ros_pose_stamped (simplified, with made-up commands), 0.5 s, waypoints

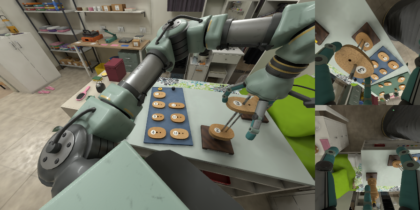R 465 -369 431, 0 0 -100, 0 100 0, 142, tips 0 -82 147, 71 41 147, -71 41 147. L 466 7 272, 8 4 -100, -93 -35 -9, 142, tips 0 112 126, 67 -34 144, -52 -30 146. Base. Head 43 45. Camera 85 54 543, 51 48 -71, 68 -73 0
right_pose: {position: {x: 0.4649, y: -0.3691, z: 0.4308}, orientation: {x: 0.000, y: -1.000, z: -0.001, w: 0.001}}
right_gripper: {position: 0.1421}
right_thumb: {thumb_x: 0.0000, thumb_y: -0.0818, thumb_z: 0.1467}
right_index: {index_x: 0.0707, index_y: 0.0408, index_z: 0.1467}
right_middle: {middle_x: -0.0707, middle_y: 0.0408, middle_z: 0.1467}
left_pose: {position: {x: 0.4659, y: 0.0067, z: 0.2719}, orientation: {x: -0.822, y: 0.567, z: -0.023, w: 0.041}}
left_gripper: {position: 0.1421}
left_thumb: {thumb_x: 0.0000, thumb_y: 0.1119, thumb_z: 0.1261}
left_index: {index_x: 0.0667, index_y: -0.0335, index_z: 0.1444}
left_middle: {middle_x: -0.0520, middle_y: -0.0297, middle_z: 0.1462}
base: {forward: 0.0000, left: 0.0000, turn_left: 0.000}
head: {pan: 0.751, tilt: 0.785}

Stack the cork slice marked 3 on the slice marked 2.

right_pose: {position: {x: 0.4650, y: -0.3692, z: 0.4307}, orientation: {x: 0.000, y: -1.000, z: -0.001, w: 0.001}}
left_pose: {position: {x: 0.4666, y: 0.0066, z: 0.1451}, orientation: {x: -0.814, y: 0.562, z: -0.080, w: 0.126}}
left_gripper: {position: 0.1332}
left_thumb: {thumb_x: 0.0000, thumb_y: 0.1118, thumb_z: 0.1261}
left_index: {index_x: 0.0518, index_y: -0.0307, index_z: 0.1470}
left_middle: {middle_x: -0.0340, middle_y: -0.0271, middle_z: 0.1457}
